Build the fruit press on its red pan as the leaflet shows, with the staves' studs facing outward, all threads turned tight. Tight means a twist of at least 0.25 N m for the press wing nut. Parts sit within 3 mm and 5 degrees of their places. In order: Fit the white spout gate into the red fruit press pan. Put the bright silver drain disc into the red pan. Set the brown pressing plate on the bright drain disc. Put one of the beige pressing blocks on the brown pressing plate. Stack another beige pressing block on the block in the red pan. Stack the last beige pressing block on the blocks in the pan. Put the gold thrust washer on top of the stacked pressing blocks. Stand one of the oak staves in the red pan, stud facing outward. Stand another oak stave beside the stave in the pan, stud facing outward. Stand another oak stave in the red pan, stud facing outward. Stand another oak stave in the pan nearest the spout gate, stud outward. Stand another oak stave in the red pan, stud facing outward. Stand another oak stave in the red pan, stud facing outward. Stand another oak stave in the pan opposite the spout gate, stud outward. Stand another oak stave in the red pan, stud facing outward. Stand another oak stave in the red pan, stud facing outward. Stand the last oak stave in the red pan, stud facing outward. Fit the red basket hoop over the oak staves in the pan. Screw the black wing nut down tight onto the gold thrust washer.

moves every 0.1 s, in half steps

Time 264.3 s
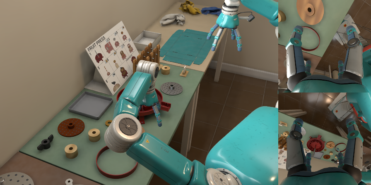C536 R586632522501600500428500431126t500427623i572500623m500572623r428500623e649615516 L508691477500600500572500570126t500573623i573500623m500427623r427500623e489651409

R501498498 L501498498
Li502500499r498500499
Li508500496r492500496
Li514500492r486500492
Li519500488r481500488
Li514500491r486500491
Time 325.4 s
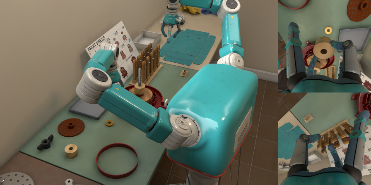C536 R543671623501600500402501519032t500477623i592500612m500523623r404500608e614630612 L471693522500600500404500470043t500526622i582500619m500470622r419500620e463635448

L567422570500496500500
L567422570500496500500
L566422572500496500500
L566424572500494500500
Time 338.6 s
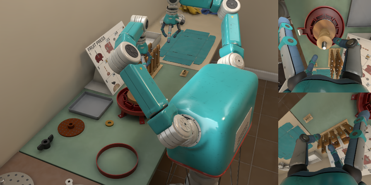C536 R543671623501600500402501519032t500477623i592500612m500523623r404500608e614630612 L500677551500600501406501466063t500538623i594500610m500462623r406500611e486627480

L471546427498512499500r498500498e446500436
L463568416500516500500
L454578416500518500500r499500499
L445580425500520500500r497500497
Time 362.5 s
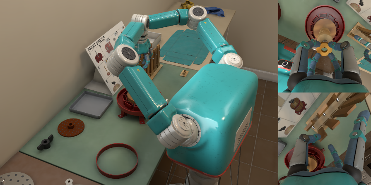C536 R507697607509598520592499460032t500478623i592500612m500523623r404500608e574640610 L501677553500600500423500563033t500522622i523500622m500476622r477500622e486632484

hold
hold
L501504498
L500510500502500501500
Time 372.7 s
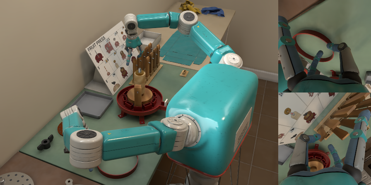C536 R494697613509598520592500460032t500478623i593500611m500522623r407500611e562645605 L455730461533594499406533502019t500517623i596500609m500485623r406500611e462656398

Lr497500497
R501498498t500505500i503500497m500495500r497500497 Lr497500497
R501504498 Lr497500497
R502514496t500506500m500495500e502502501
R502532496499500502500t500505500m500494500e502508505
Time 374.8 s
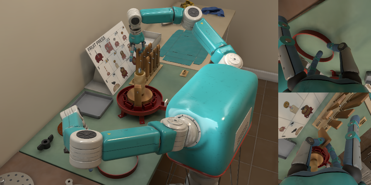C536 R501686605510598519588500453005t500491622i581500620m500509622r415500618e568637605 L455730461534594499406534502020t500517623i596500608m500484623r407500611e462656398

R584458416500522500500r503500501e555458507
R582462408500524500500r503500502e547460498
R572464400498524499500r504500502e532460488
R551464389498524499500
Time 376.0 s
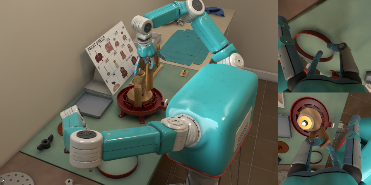C536 R512673538518598512554501416005t500491622i582500619m500509622r423500621e559619577 L455730461533594499406533502020t500517623i596500608m500484623r407500611e462656398

R495580484499508502500e478524504
R501566498499504502500e484522512 L502496501
R502542501e491514509
R503518499
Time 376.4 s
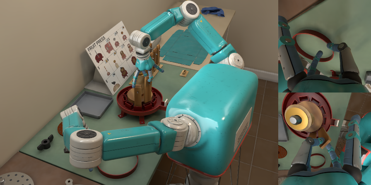C536 R511687536519598511550501413005t500491622i582500619m500509622r423500621e555623578 L455730461533594499406533502020t500517623i596500608m500484623r407500611e462656398

R503504499500500500500
hold
hold
R498502499498502499500
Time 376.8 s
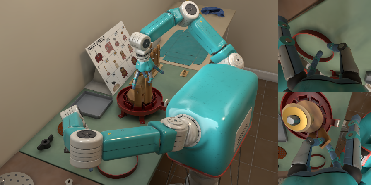C536 R511688536519598511550500413005t500491622i582500619m500509622r423500621e555623578 L455730461533594499406533502020t500517623i596500608m500484623r407500611e462656398

R497506501496502498500
R499508502
R500506500
R501510498
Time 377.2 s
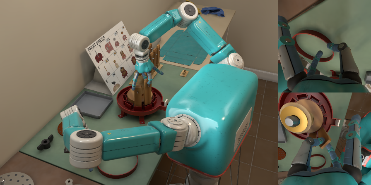C536 R510690536520598509549499413005t500491622i582500619m500509622r423500621e554625579 L455730461533594499406534502020t500517623i596500608m500484623r407500611e462656398

R501514498
R503510499
R503504499
R501500498
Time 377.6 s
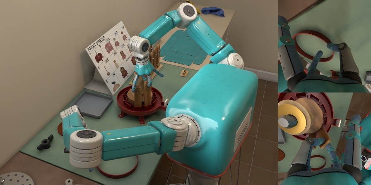C536 R511693536520598510549499413005t500491622i583500619m500509622r423500621e553626579 L455730461534594499406534502020t500517623i596500608m500484623r407500611e462656398

hold
hold
hold
R503506499t500524482m500465468r501500500
R503514499t500509495i501500500m500485492r501500500
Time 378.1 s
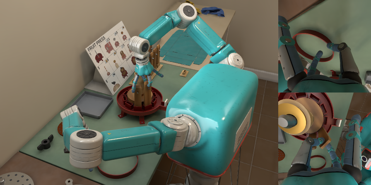C536 R510693536520598510549499413005t500491622i583500619m500509622r423500621e553626579 L455730461533594499406533502020t500517623i596500608m500484623r407500611e462656398

R502516501t500499500m500501500r499500500
R501512498t500498500m500502500r499500500e497502496
Rt500498499m500503499e500498496
R501496498t500497499i499500501m500503499
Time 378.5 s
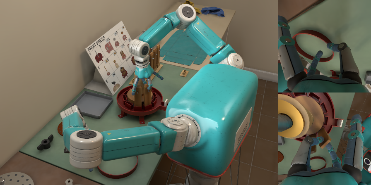C536 R510697536520598509549499413011t500488622i583500619m500512623r422500621e552627579 L455730461534594499406534502020t500517623i596500608m500484623r407500611e462656398

R503478499t500489500i506500496m500511500r491500495
R504454497t500490501i508500494m500510500r490500494
R504424497500498500500i506500496r491500494e518474492
R504402502500494500500i504500497r490500492e523468487
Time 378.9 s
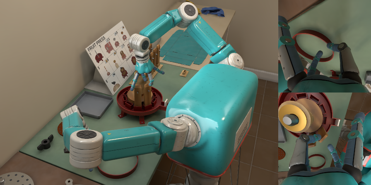C536 R511688536520598510550499413030t500478623i588500616m500522623r414500617e555624578 L455730461533594499406533502020t500517623i596500608m500484623r407500611e462656398

R502410522500488500500i508500493r492500494e524476502
R503436549500484500500i506500494r492500494e525488521
R502464588500480500500i506500495e532500547
R502486615502476501500i506500495e535512565
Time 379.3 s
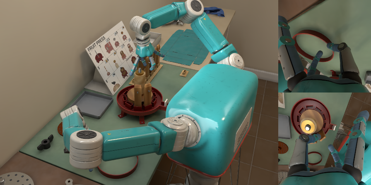C536 R511674543518598511558498418032t500478623i592500613m500523623r405500610e561621583 L455730461533594499406534502020t500517623i596500608m500484623r407500611e462656398

R503504624502474501500i503500497e537522570
R503512624502474501500i502500498e536528567
R503518624500474500500e537528561
R503520624502474501500
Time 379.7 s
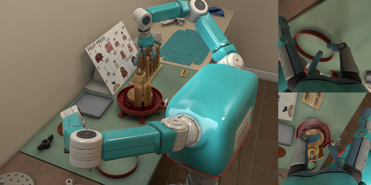C536 R511676574515598514574498433032t500478623i596500609m500523623r404500609e570626598 L455730461534594499406534502020t500517623i596500608m500484623r407500611e462656398

R502524622502474501500
R502530622502474501500
R501536619502472501500e530534541
R502542615502474501500e527532535
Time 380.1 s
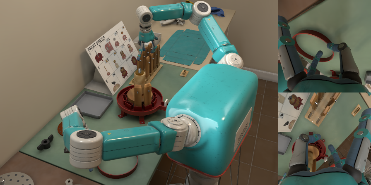C536 R512682598512598517585499447032t500478623i596500609m500523623r404500609e577634608 L455730461533594499406534502020t500517623i596500608m500484623r407500611e462656398

R501550598502480501500e520536531
R502556581502486501500e513534526
R503548549500492500500
R501534519
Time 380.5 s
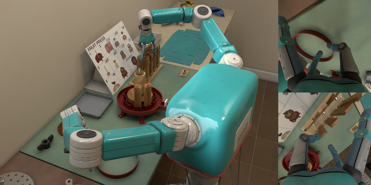C536 R512695619510598518592499460032t500478623i596500609m500523623r404500609e580641614 L455730462533594499406533502020t500517623i596500608m500484623r407500611e462656398

R501516503
R501504498502500501500
hold
hold
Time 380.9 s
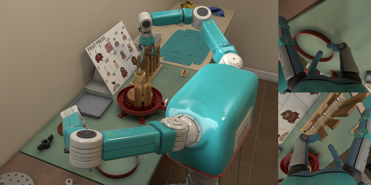C536 R512697620509598519592499460032t500478623i596500609m500523623r404500609e580642614 L455730461533594499406533502020t500517623i596500608m500484623r407500611e462656398

hold
hold
R503504499t500502500m500499500
R501514498t500504500m500496500
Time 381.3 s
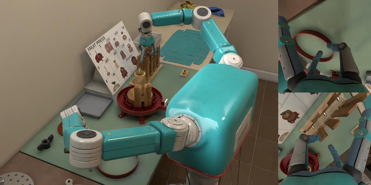C536 R512698620509598519592499460031t500479623i596500609m500523623r404500609e581642614 L455730461533594499406533502020t500517623i596500608m500484623r407500611e462656398

R501530498t500504500
R502542496t500504500m500496500
R504536497t500504500m500496500
R503520499t500504500m500496500
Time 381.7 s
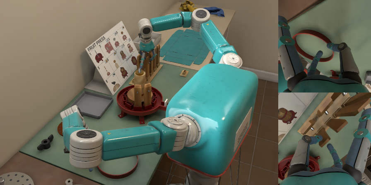C536 R512706619509598519592499460022t500483623i596500609m500519623r404500609e580646616 L455730461533594499406534502020t500517623i596500608m500484623r407500611e462656398

R501506498t500504500m500496500
R501500498t500504500m500496500
Rt500504500m500496500
Rt500504500m500496500
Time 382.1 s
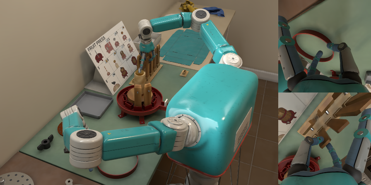C536 R512707619509598519592499460012t500489623i596500609m500514623r404500609e580646616 L455730461533594499406533502020t500517623i596500608m500484623r407500611e462656398

Rt500504500m500496500
Rm500498500
Rt500512493i498500502m500481489r501500501
R503494499t500524481i495500504m500466471r503500503
R501478498t500531471m500459455r506500505
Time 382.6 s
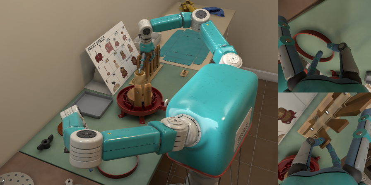C536 R512707619509598519592499460006t500492622i594500610m500511622r405500610e580646616 L455730461533594499406534502020t500517623i596500608m500484623r407500611e462656398

R499460497t500529472i495500504m500460456r507500505e500480491
R495448493500502500500t500529473i495500504m500459456r506500504
R486442483500508500500t500529474i495500504r505500504
R462450461500524500500t500528475i494500504r506500504
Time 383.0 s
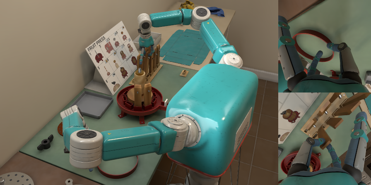C536 R510697618510598518591499458005t500493621i588500615m500511622r413500615e579642613 L455730461533594499406533502020t500517623i596500608m500484623r407500611e462656398

R436460438500542500500i494500504
R418466424501558498500e402492429
R417470418501568498500i495500503r503500502e396498414
R423470411502572501500r503500502e404506409
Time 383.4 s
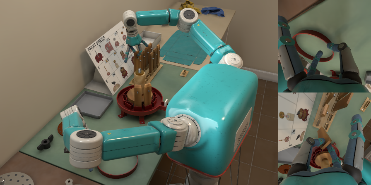C536 R496690605516598515571499430005t500493621i583500619m500511622r417500619e558641599 L455730461533594499406533502020t500517623i596500608m500484623r407500611e462656398

R432470404502574501500e414514403
R447470396500574500500e432510404
R463468389499574502500i499500501r500500499
R485468385502574501500
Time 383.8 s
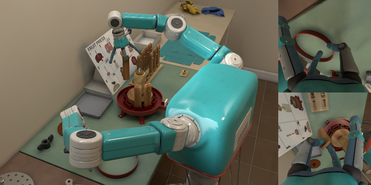C536 R481683580521598504516500401005t500493621i580500620m500511622r420500620e542642579 L455730461533594499406533502020t500517623i596500608m500484623r407500611e462656398

R505470382500574500500i500500499r501500500
R520472383500574500500i503500498r504500502e514462487
R528474385500574500500i502500499m500459455e524454493
R531484389500568500500i498500501
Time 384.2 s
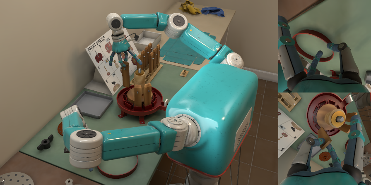C536 R484678554520598493461501408005t500493621i582500619m500511622r423500621e544635574 L455730461533594499406533502020t500517623i596500608m500484623r407500611e462656398

R527498403500558500500i499500501
R519522435500540500500i501500499
R511542467499522502500i501500499
R504544488499510502500t500528476i503500498
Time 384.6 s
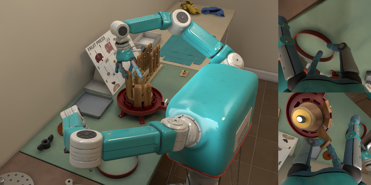C536 R488682539517598488436502423005t500493621i582500620m500511622r424500622e546632575 L455730461533594499406534502020t500517623i596500608m500484623r407500611e462656398

R502532496500504500500e499508506
R503516499e499502502
hold
hold
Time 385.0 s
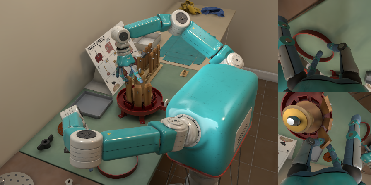C536 R488688538516598487433501426005t500493621i583500619m500511622r424500622e546633576 L455730461533594499406533502020t500517623i596500608m500484623r407500611e462656398

R500498500
hold
R502502501496502503500
R503506504493502505500
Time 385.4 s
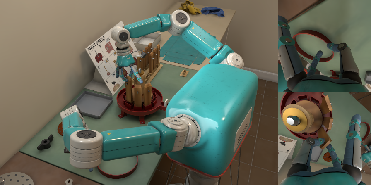C536 R488689538516598486433500426005t500493621i583500619m500511622r424500622e546633577 L455730461533594499406534502020t500517623i596500608m500484623r407500611e462656398

R503508504493502505500
R502508501
R501510498
R501512498
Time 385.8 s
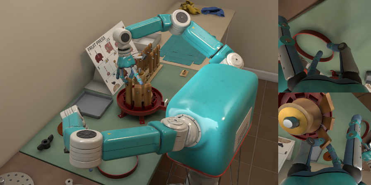C536 R488691539513598483432496427005t500493621i583500619m500511622r424500622e547634580 L455730461533594499406534502020t500517623i596500608m500484623r407500611e462656398

R503512499
R503506499
hold
hold
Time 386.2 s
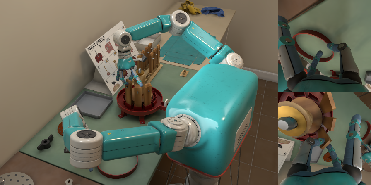C536 R488693539513598483432496427005t500493621i583500619m500511622r424500622e547635580 L455730461533594499406533502020t500517623i596500608m500484623r407500611e462656398

R501506498t500522483i501500499m500465468
R501514498t500508495m500485492
R503516499t500499500i501500500m500501500
R502512501t500498500m500502500
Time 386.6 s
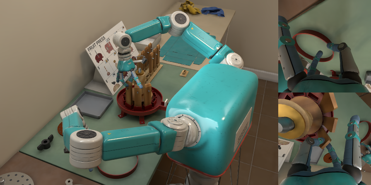C536 R488696539514598483432496426007t500491622i581500620m500511623r424500622e546637581 L455730461533594499406533502020t500517623i596500608m500484623r407500611e462656398

R500506500t500498500m500503500
R501496498t500497499m500503499
R501480498t500488500i507500495m500510500r490500495e502488492
R501460498t500489501i509500494m500508500r487500493e506482489
